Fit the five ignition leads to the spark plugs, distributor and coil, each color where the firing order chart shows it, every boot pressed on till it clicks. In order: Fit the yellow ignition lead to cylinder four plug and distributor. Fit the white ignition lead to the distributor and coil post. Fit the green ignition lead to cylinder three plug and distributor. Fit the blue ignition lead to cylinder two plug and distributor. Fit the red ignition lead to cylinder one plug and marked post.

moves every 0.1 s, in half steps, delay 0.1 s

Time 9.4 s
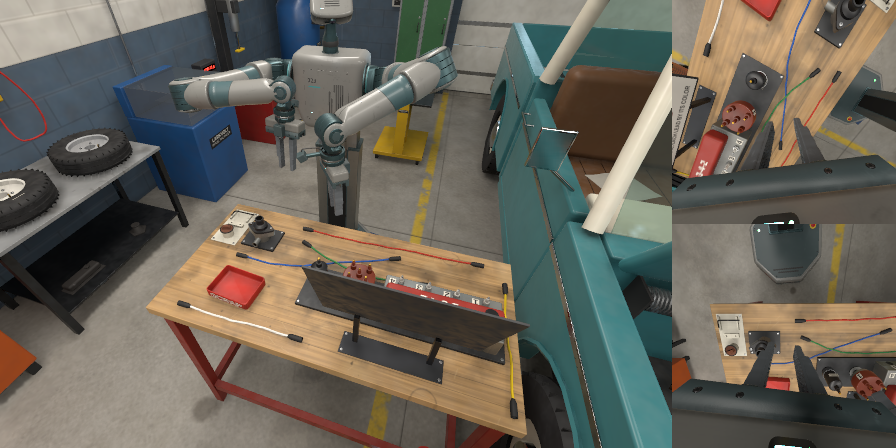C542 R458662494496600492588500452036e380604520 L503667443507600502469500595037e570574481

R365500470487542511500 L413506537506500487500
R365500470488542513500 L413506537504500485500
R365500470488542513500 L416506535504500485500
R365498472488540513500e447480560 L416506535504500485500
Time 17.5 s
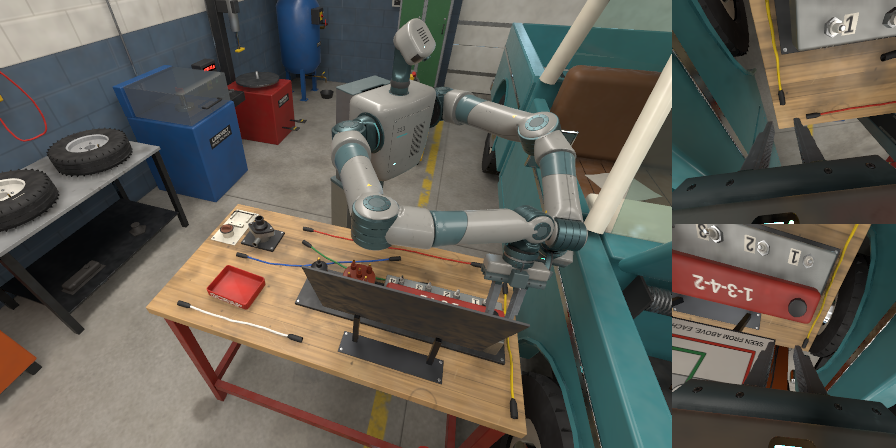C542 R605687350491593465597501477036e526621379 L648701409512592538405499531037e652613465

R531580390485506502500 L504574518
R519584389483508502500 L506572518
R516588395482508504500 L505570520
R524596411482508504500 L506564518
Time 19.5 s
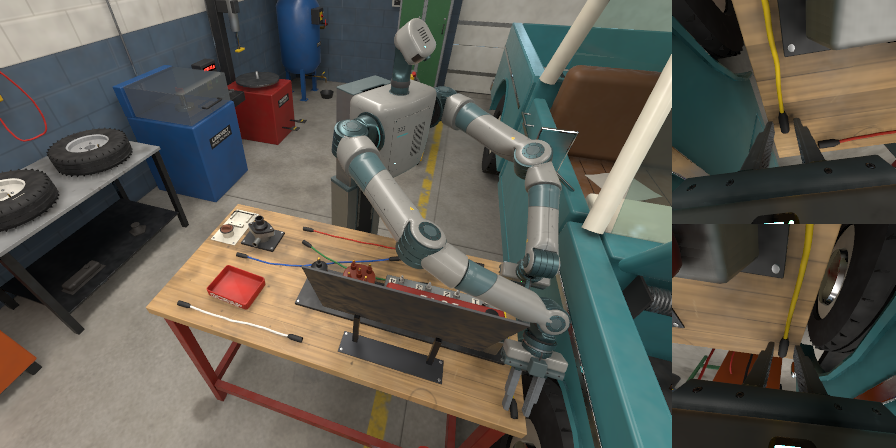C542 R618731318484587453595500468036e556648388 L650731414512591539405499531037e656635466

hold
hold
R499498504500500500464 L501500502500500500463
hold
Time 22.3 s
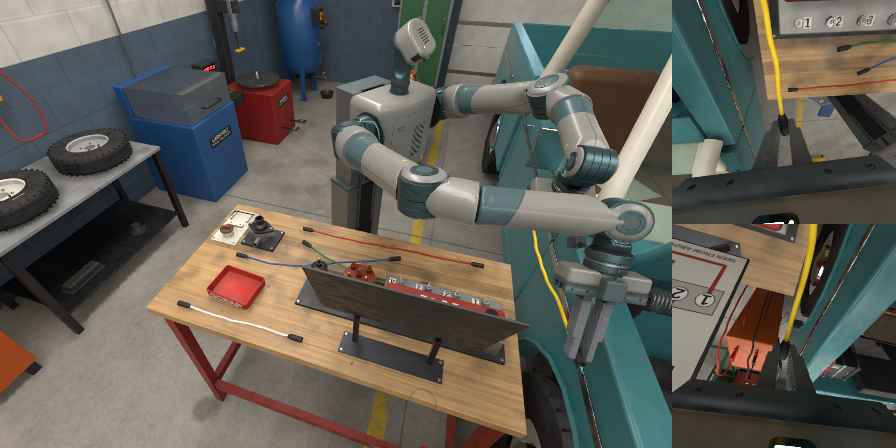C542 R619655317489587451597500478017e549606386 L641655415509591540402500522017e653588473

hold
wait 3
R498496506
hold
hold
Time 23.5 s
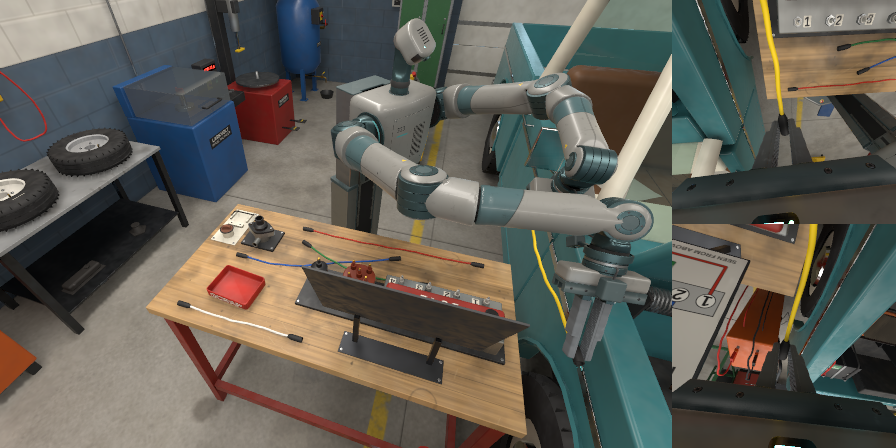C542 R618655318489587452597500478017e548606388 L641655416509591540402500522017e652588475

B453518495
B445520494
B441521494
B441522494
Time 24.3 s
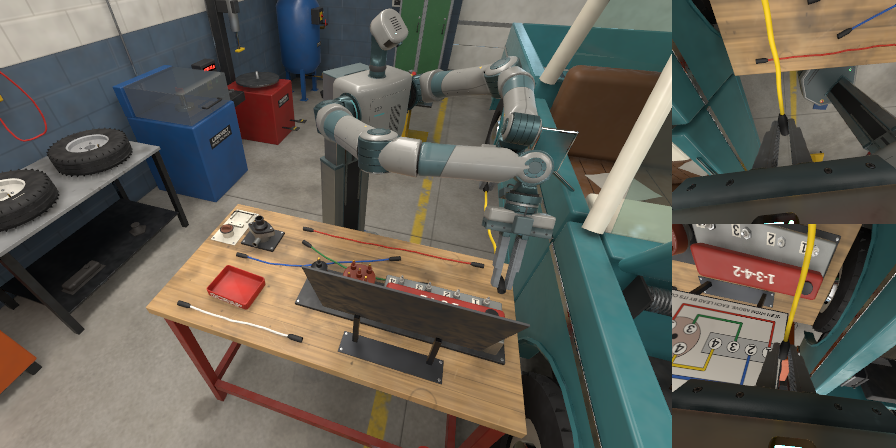C542 R597654358487587451597500475017e529606431 L623654455510591539403500525017e636588514

B482506498
hold
hold
hold
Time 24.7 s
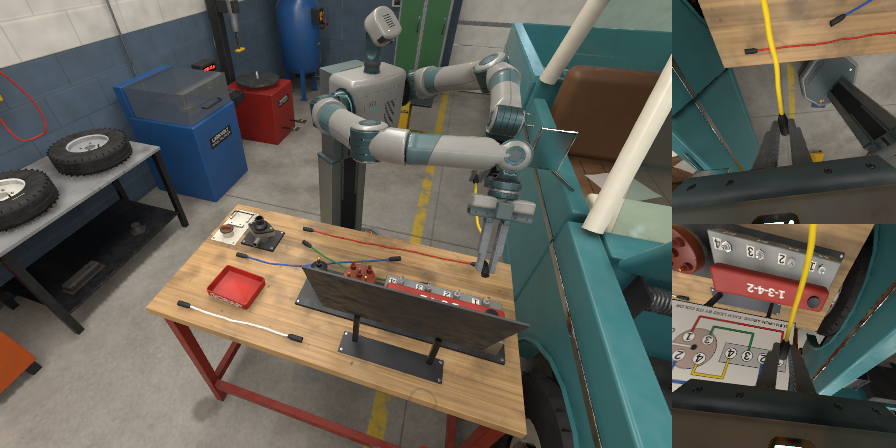C542 R592654369487586451597500474017e526606440 L618654466511591539403500526017e632589522

hold
hold
hold
hold
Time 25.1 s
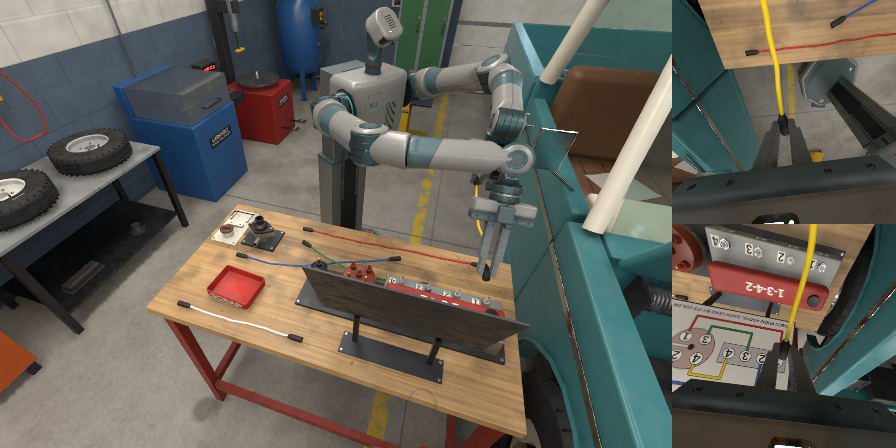C542 R592655367487587452597500474017e525606439 L618655465511591539403500526017e633588522

hold
hold
hold
hold
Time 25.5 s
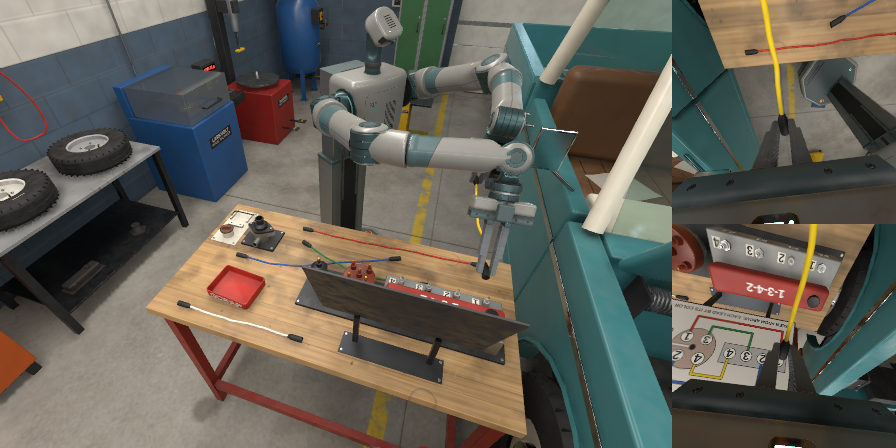C542 R592655368487587452597500474017e525606439 L619655465510591539403500526017e633588522

hold
R483504516507504498500 L495500505491500502500
R467514529514508495500 L489504503484500504500
R452526539522514494500 L486508505473500507500
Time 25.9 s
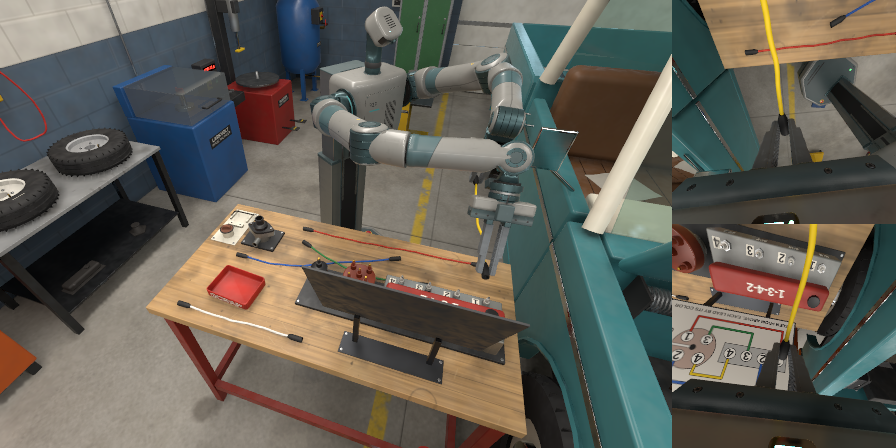C542 R592654368487587452596500474017e525606439 L618655465510592539403500526017e633588522

R448532546530522489500 L485510508464500511500
R448536548534528488500 L486510513460500512500
R449540551535530487500 L486508513459500514500
R449540551535532485500 L483508508460500512500
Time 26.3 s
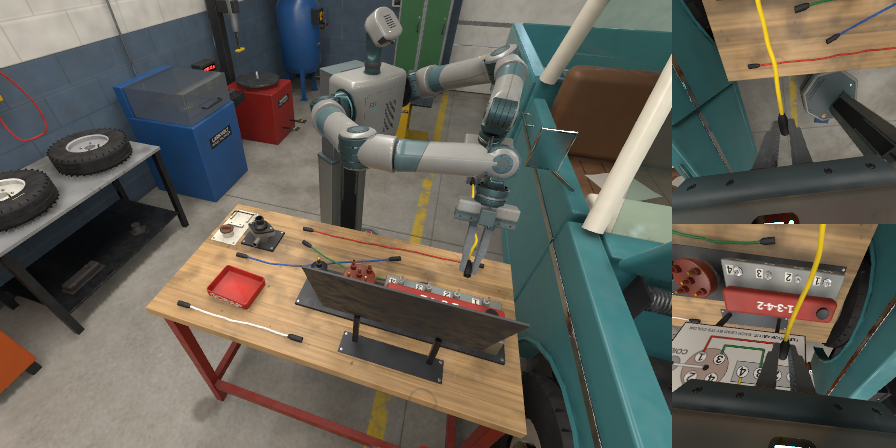C542 R585659373487592464594499466017e518609437 L616656466508596525403501526017e643583531

R447542550534532482500 L477508502461500512500
R446542548532532480500 L472508497461500512500
R446540546530532479500 L467506491461502512500
R447540544530532479500 L462506486461508514500
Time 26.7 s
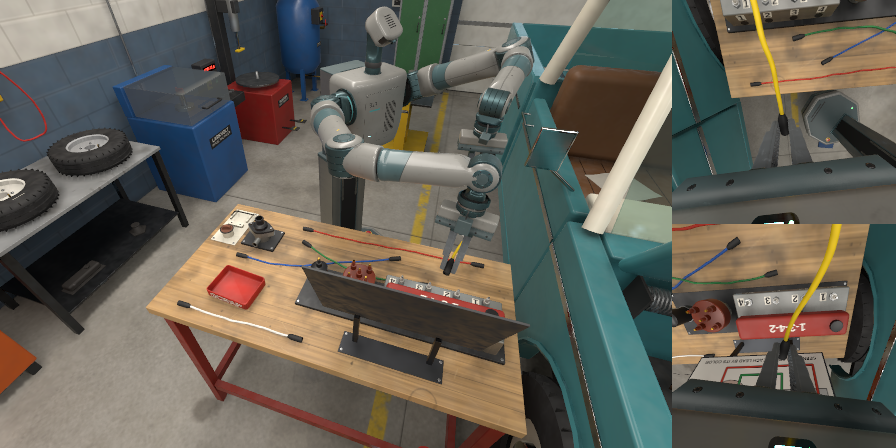C542 R575667382492599487585499447017e508614434 L613658466501600500403501526017e654580540

R449538544531532477500 L460508479461516514500
R450536540529532477500 L456510472463522515500
R450532538528532474500 L450512462463526515500e529532508
R449528534526532474500 L445512452462528517500
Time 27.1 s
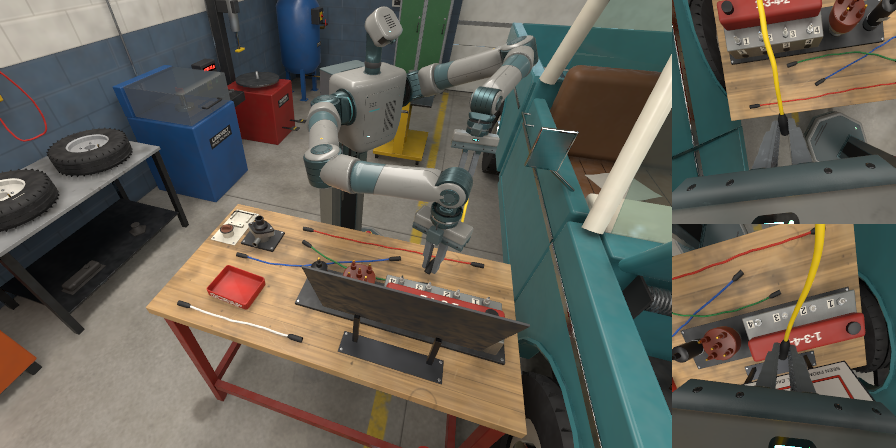C542 R567674388504600504574500432017e494620433 L607660463493597479405500532017e660581546

R448526532524534471500 L440516447462528517500
R447522527522534471500 L437518440464528519500
R448522525522532471500 L435524435464528519500
R446518523521532468500 L430528427465528522500
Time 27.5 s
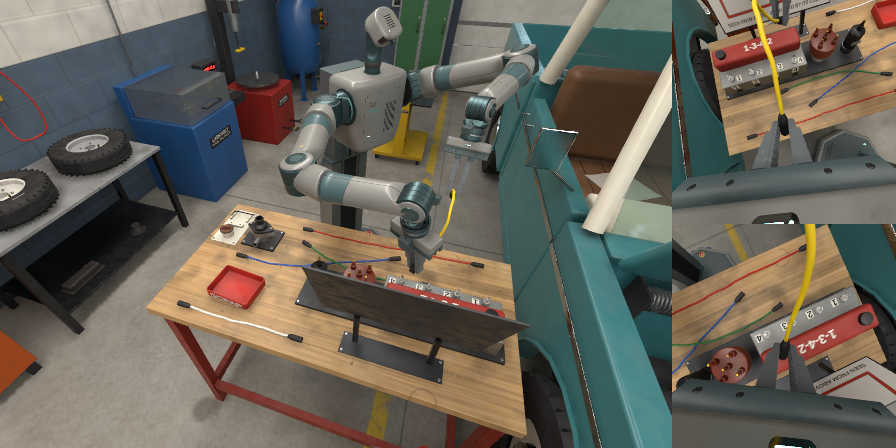C542 R558679393521597515560500420017e477627434 L597663453480590462412500547017e664588545

R447516521519532468500 L428532423465528524500
R445514518517532467500 L426536420467528524500e497610456
R444512516515532467500 L425538418466528526500e492622454
R442510515514532464500 L425544416468528527500e482636452
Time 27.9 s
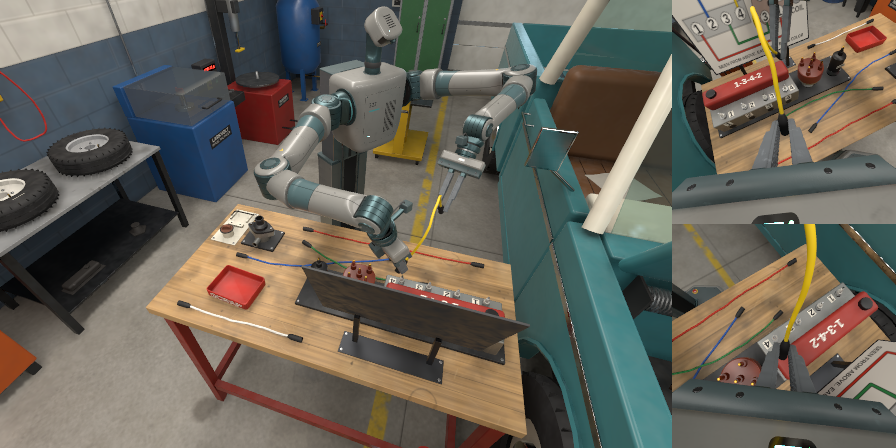C542 R549682396541589520544500410017e458633439 L585668441462578450421500561017e665603539

R441510513512532464500 L427550416469526529500
R441508511510532463500 L429554417469522529500
R443508512509532465500 L431556419471514530500
R445506510507532465500 L436556423472506528500
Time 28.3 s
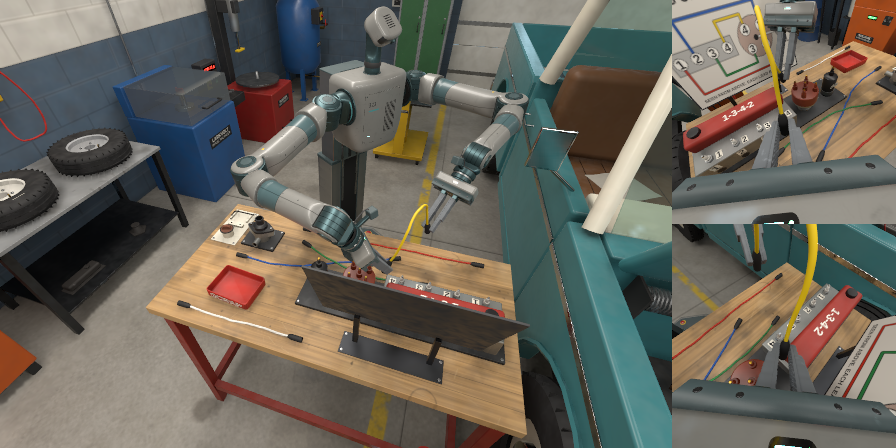C542 R541684397558579517529500404017e439637448 L575675428445564447430500572017e662626532

R449506511505532464500 L439556428476502527500
R452504510504532462500 L443556435480500520500
R458504509504532464500 L447556442486498515500
R467504508500528469500 L453552450492498508500
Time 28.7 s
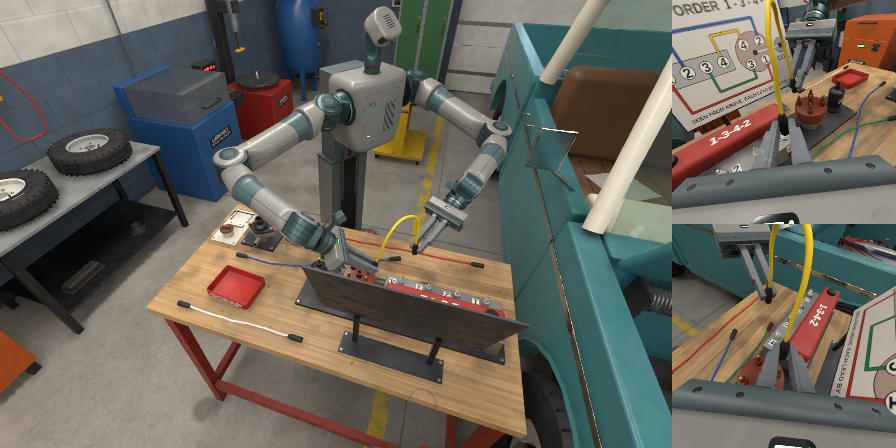C542 R531686399577563507509500400017e424636459 L563686414433545441434500575017e652650527

R478506504500522477500 L461546459
R489504503 L476528475
R495502503500506494500 L489514489
hold
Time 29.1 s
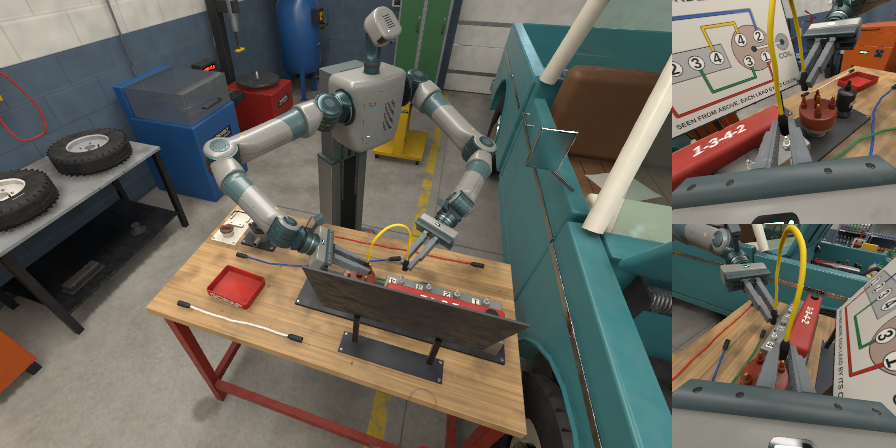C542 R527687399586551496495500400017e416633467 L556694406432540439434500575017e641660523

hold
hold
hold
hold
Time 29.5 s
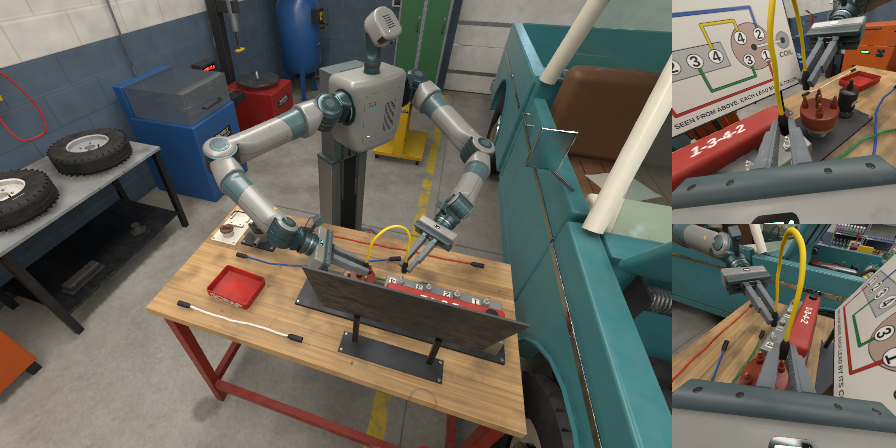C542 R526688399587550495494500400017e416632467 L556694405432541439433500575017e640661523

hold
R503498503
hold
hold
R501496502
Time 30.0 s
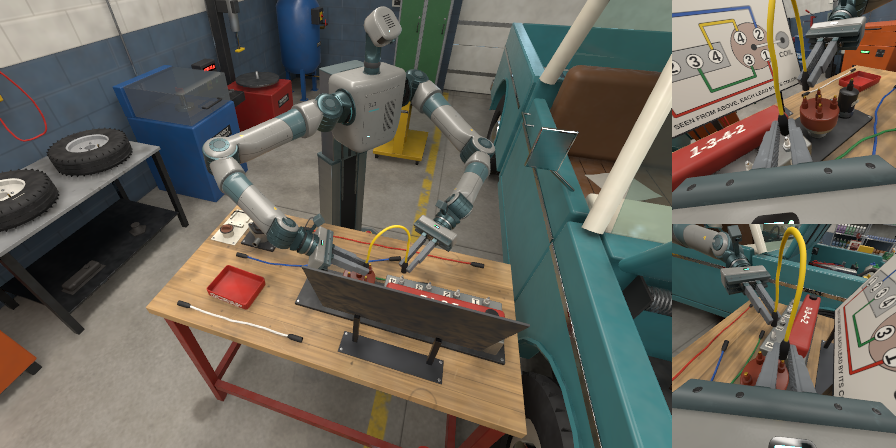C542 R527688399587550495494500400017e416633467 L556694405432541439433500575017e640661523

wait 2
R502508501498500499500 L498508501
R504518499 L496520501498500501500
R504526499498500499500 L496526501
R504526501 L498526501
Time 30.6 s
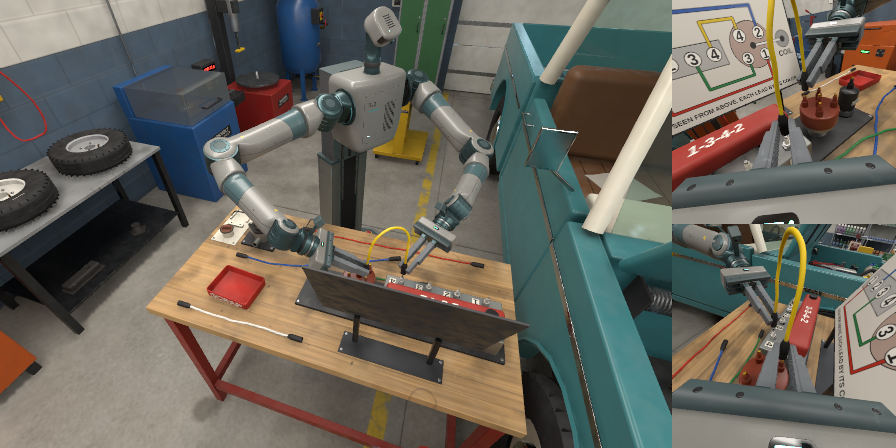C542 R527689399587550495494500400017e416633467 L555696405432540439434500575017e640662523

R501526502 L499524502
R501524504 L499524504
R499526504 L501526504
R499530502 L501530504
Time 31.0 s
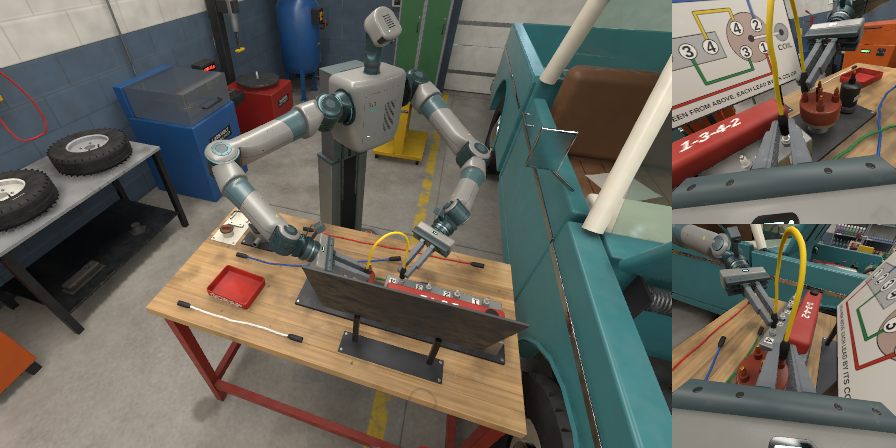C542 R527694399587549494494499400017e417634466 L555700405431540439434500575017e638666523

R499534502 L501534504
R499538502 L499538504
R499532502 L499534504
R501526502 L499528504
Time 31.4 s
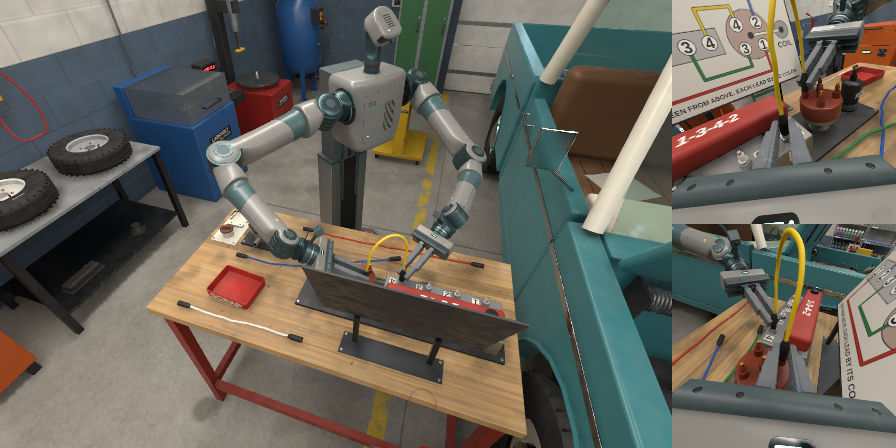C542 R527697399588548494494499400017e418636465 L555704405431537438433501574017e636670524

R501508502 L499508504
R501496502 L499496504
R501492502 L499494504505502497500
hold
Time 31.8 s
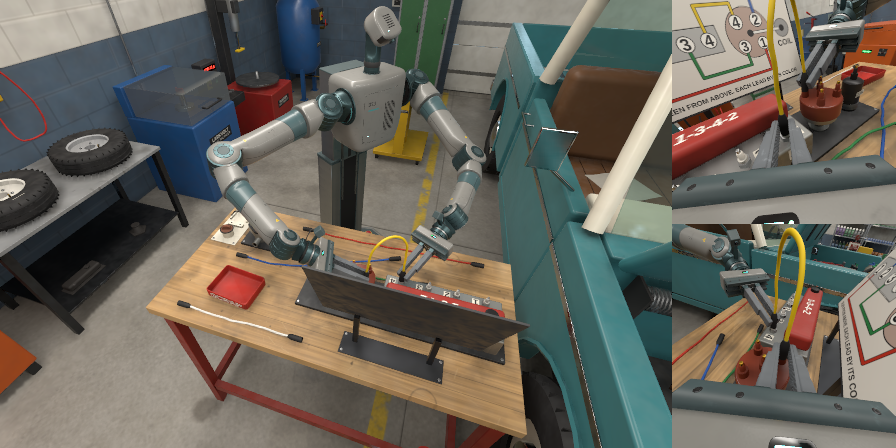C542 R527697399587548494494499400017e418636465 L555704405431538438433501574017e636670524

R499496502 L499496504
R499498502 L499498504
hold
hold
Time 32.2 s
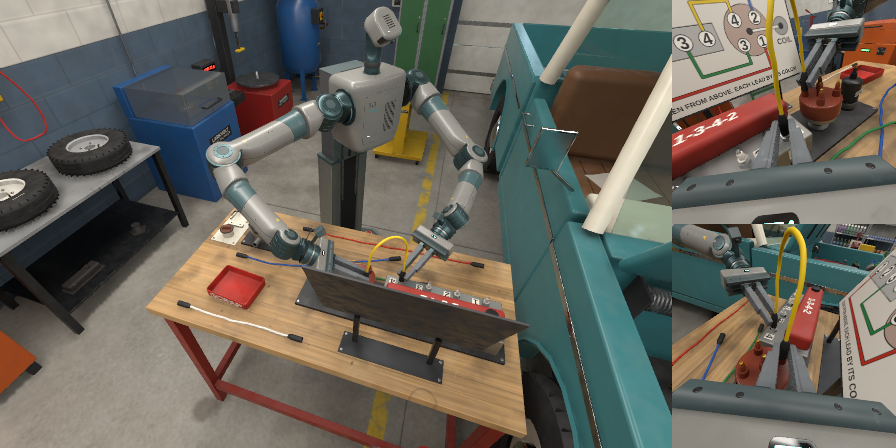C542 R527697399587549495494499400017e418636465 L555704405431539439434500575017e636669524

hold
hold
R501498502498500499511 L499498504500500500511
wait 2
R501498504500500500500
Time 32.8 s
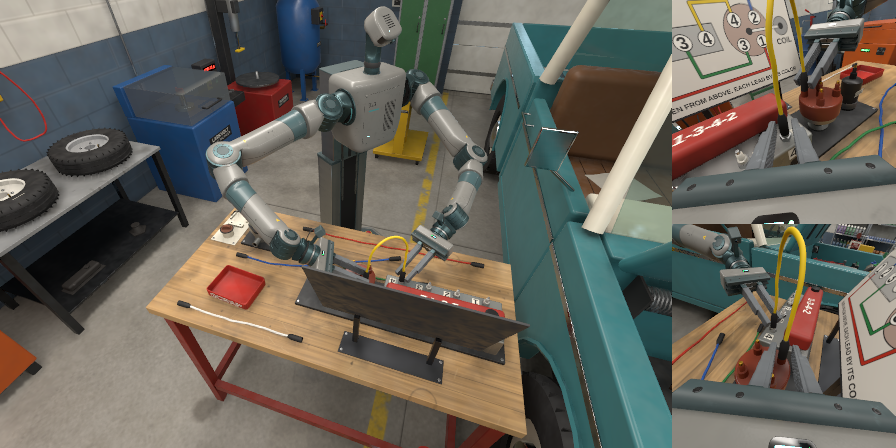C542 R527697398587549494494499400028e418636465 L555704405431540439434500575028e636669524

R497496503 L505496505
R482482506 L515492514
R463466507 L528486528
R444446510501500504500 L544476545503500495500
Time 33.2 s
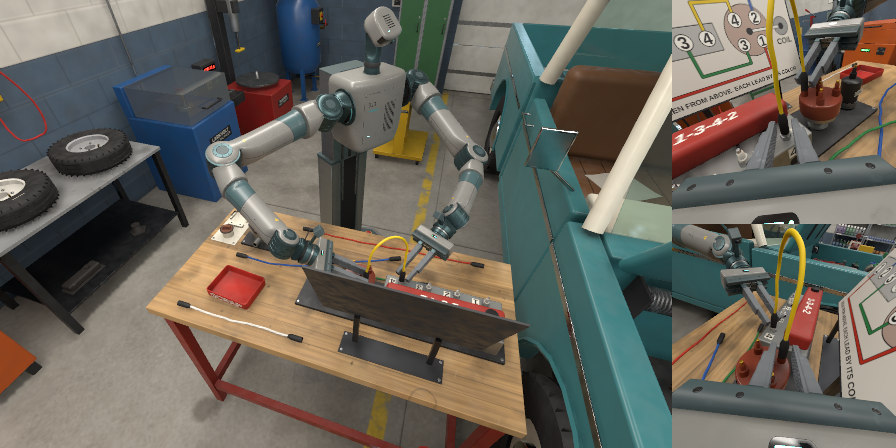C542 R526697399587549494494499400028e417635465 L556704405431540439434500575028e637669524

R435434511502500509500 L554464560509500490500
R439432513502498517500 L559452567518500480500
R446440515502494525500 L553448572524502473500
R457446513502488532500 L548444575529502468500e549342495
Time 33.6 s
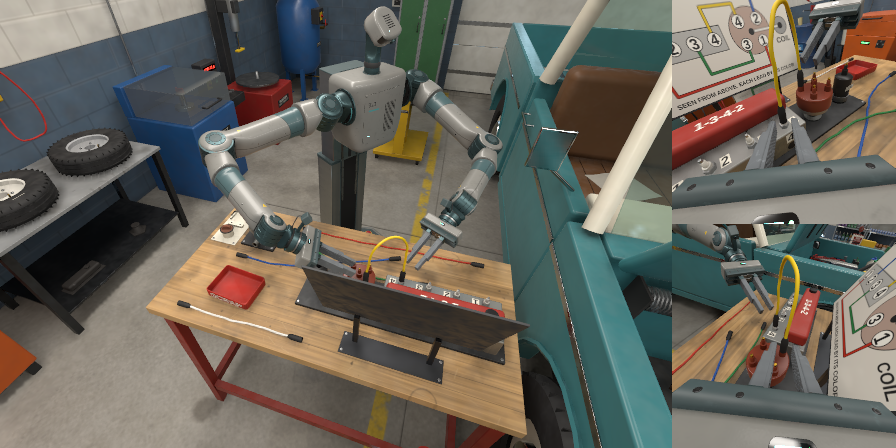C542 R516687400584554495494499400028e412629471 L564699414434547441433500574028e649660528

R461452512501484533500 L547440581530502465500
R464456509501480535500 L547434587531502463500
R467460508498478537508 L545430595533504463508
R471464507498476539500 L541428600533504463500
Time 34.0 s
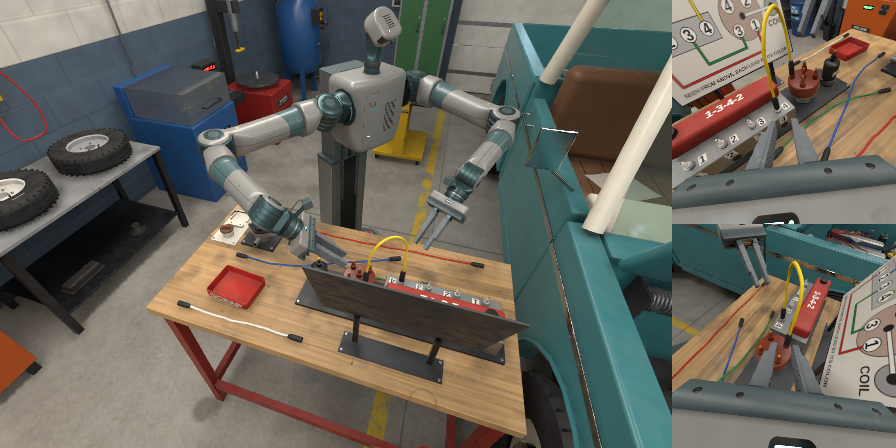C542 R510679402572569503504500400029e412628471 L572689427445568451434501575028e658633529

R474464505496476538500 L539426602532504465500
R474464503496476538500 L535428602530504465500
R475464502494478538500 L533430602532504465500
R476466504492478537500 L528436595531502463500
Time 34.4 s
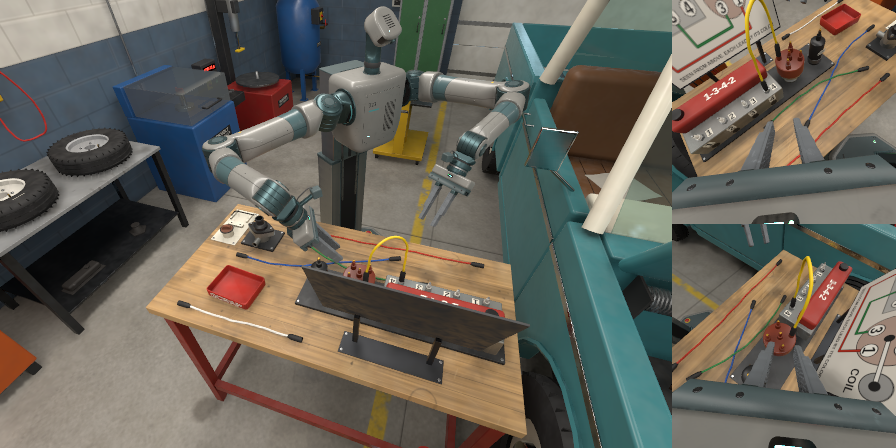C542 R505673402555583509517500401036e417630465 L578678443459584465435501576036e660612532

R478470504493478535500e545502456 L523446585530502465500
R482480506492484531500 L517464567527502470500
R486490505494490523500 L513480551521502477500
L508492531514500485500
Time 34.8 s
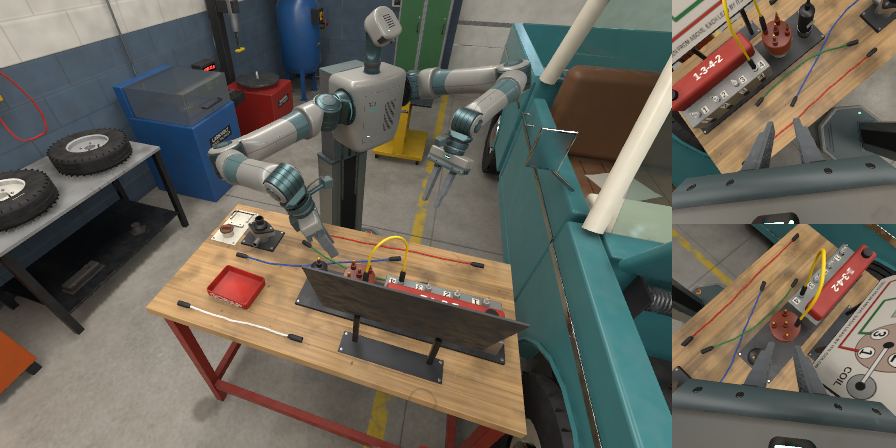C542 R501669402538592511528500404036e424631459 L582670456476595479436500577036e656596534

L506496518
R501498504
R501498504499500502500
hold
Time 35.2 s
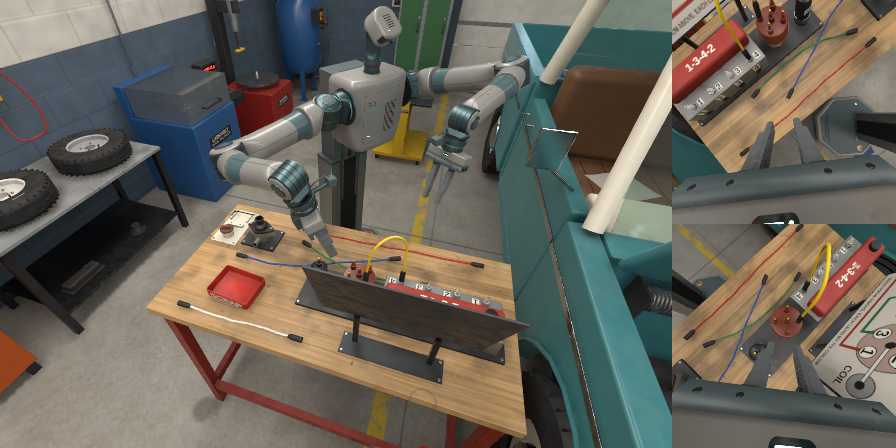C542 R501669402534593510529500404036e425630458 L583669458480597483436500576036e653592533

hold
hold
B500499498
B502497491
B503493481
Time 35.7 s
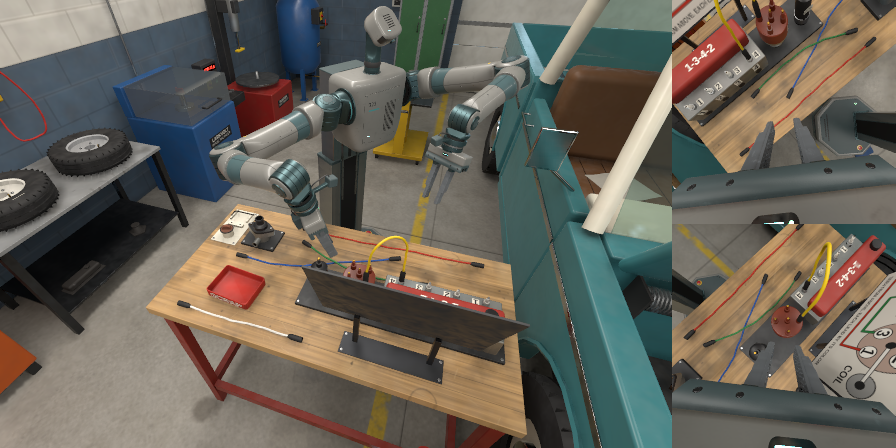C542 R500669402533594510529500404036e425631458 L583669458480597484436500577036e653592532

B505490471
B506486461
B508482452
B509479444
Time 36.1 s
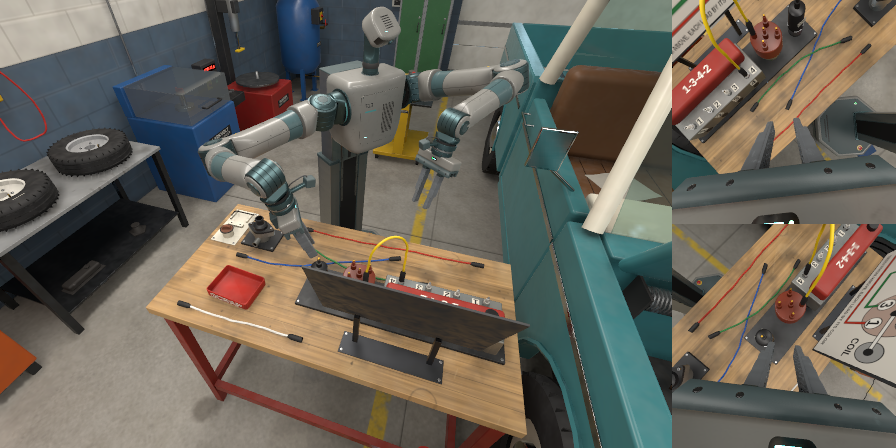C542 R484669401534594507521500402036e413631463 L570669451479597485442500582036e645592519

B510477437
B511475430
B511473425
B512471421
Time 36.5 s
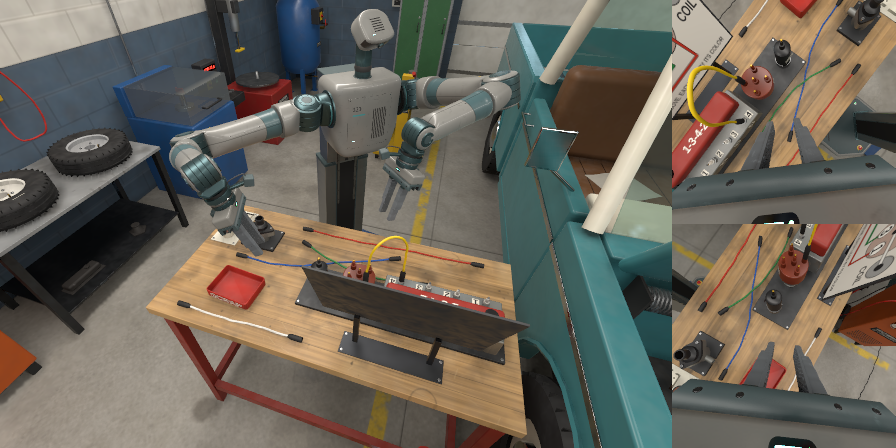C542 R445670404535594501503500400036e386631478 L539669437477597489458500591036e625592491

B512470419
B513470417
B512470417
B512470418
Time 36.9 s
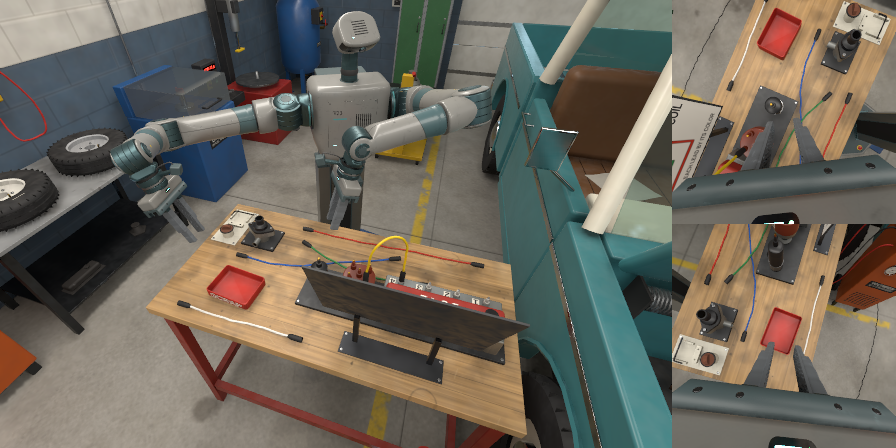C542 R396670418534594493479500402036e357630504 L495670428475597495480500598036e592592460

B512471421
B512472424
B511474429
B510476436
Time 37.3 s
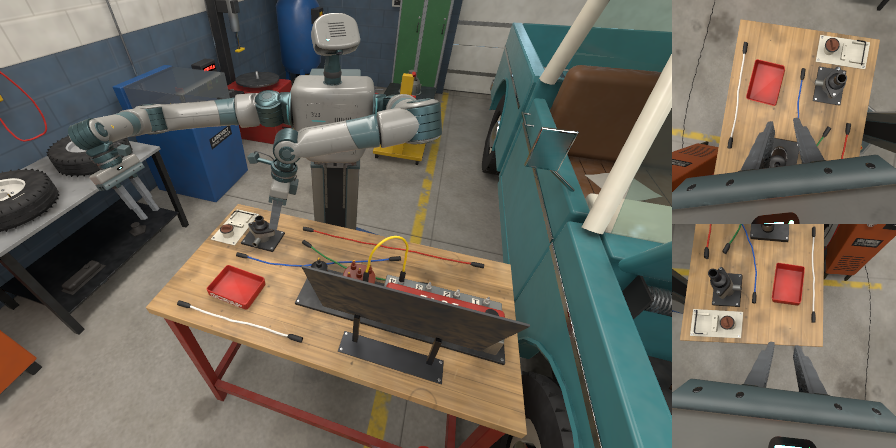C542 R353670444532594485457500410036e334630536 L451669430475597501504500600036e553592439

B508479443
B507483451
B506486460
B505489470
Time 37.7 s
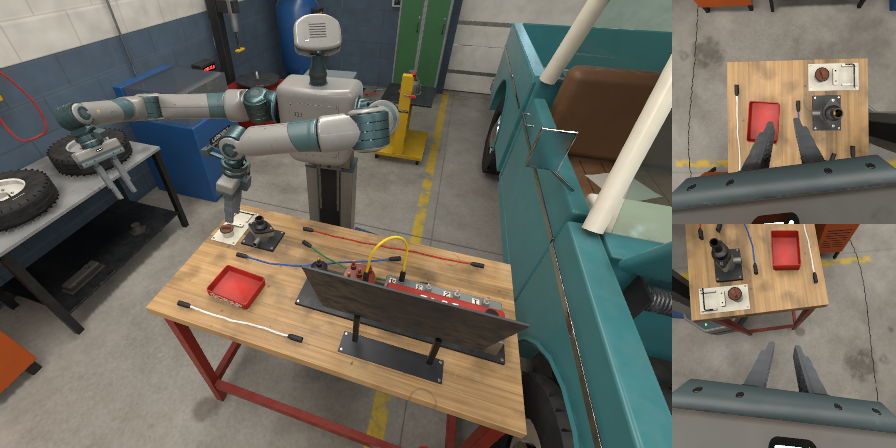C542 R327670466529594480444500417036e323630562 L423670437475597505519500598036e522592429

B504493480
B502497490
hold
hold
